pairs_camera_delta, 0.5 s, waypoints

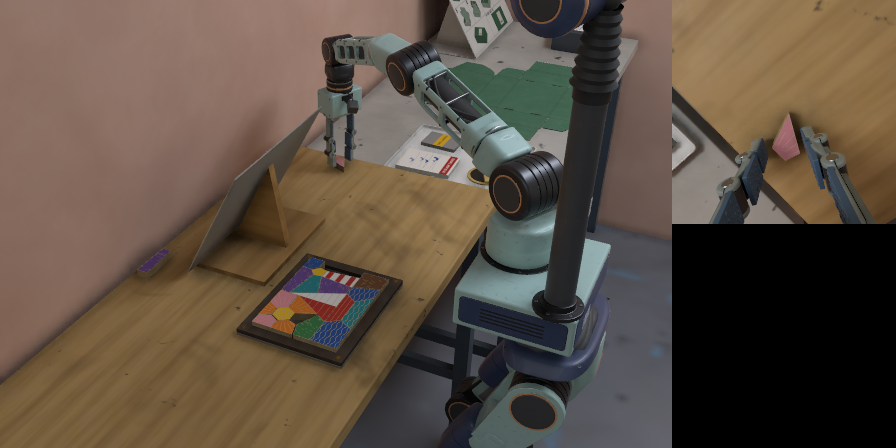R 11 -176 2235, 1 85 53, -79 33 -51, 43. Base. Camera 1086, -1 -84 -54

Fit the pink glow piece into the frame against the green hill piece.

position x=+0 y=+0 z=+0 grip=-20 | base forward=+0 left=+0 turn_left=+0.0
